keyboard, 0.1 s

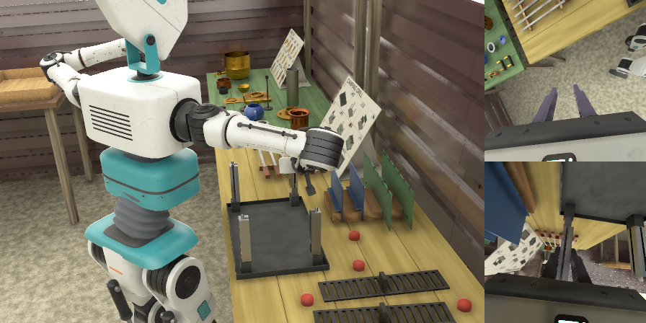R 122 773 1575, -9 50 86, -100 0 -10, 26. L -340 645 1899, 15 97 19, -15 21 -96, 42. Base. Camera 920, -2 43 90, 100 6 0

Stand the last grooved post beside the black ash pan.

R> a1 f5 x25
